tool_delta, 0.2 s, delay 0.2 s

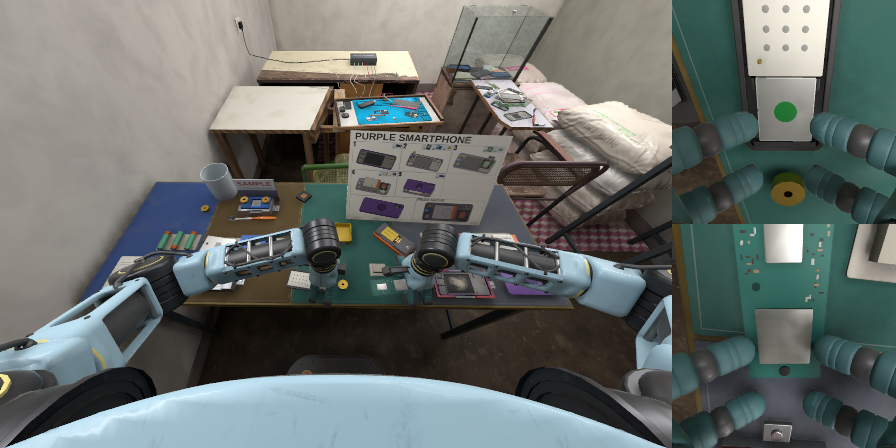R 197 600 214, 0 100 0, -10 0 99, 30, tips 19 -23 109, 19 24 109, -19 19 108, -19 -19 108. L -27 585 214, 0 100 0, 17 0 99, 26, tips 19 21 109, 19 -21 109, -19 -20 109, -19 20 108. Base. Head 0 55. Camera 594, 0 82 57, 100 0 0

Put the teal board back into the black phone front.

R500500497500500500485t500503499i500496498m500500500r500500500 L501500488500500500499t500500500i500500500r500500500 B500500500
